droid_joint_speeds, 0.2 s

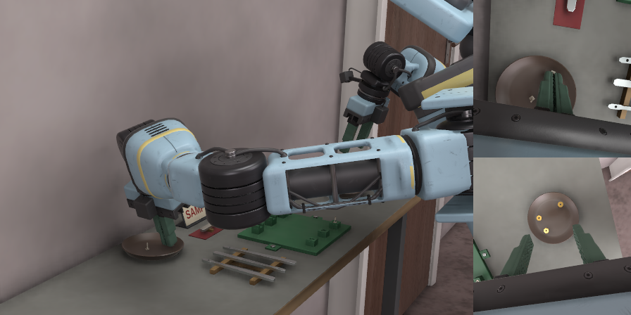R joints 90 61 -47 129 -109 104 64, 462 -299 117, 30 -3 -95, -12 -99 -1, 60. L joints 109 36 -80 71 -82 80 -63, 619 208 23, -3 -34 -94, -100 8 0, 1. Torso joints 353. Base. Camera -168 1343 570, 48 -84 -27, -87 -50 3

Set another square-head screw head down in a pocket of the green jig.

[0.00, 0.00, 0.00, 0.00, 0.00, 0.00, 0.00, 0.46, 0.02, 0.00, 0.01, 0.01, 0.01, 0.02, 0.01, 1.00, 0.000, 0.000, 0.000, 0.00]
